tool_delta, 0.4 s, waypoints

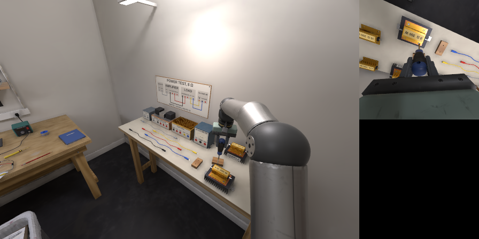R 221 455 564, 0 100 2, -97 0 25, 31. Base. Camera 684, 0 47 88, 100 0 0

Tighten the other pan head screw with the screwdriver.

R500499500499500390491 B500500500
